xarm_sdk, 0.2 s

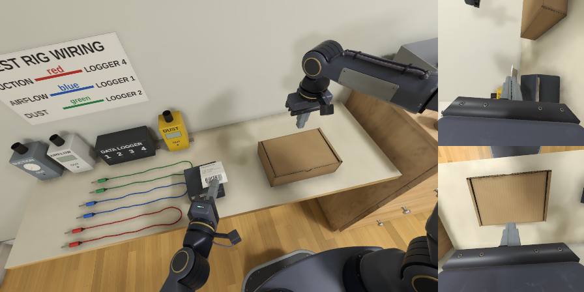R 510 -127 179, 0 0 -100, 11 99 0, 0. L 423 196 144, 84 -50 -19, -20 2 -98, 0. Base. Camera 160 212 692, 58 -11 -81, -31 -94 -10
right.set_servo_cartesian([509.5, -127.2, 179.3, 180.0, 0.0, 173.7])
right.set_gripper_position(0)
left.set_servo_cartesian([423.0, 195.9, 144.2, -100.8, -4.9, -119.9])
left.set_gripper_position(1)
base.move(0.0, 0.0, 0.0)

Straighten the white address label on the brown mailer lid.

right.set_servo_cartesian([510.0, -127.0, 179.2, 179.9, 0.1, 173.6])
right.set_gripper_position(1)
left.set_servo_cartesian([436.2, 144.4, 149.2, -100.4, -5.1, -120.8])
left.set_gripper_position(0)
base.move(0.0, 0.1, 0.0)
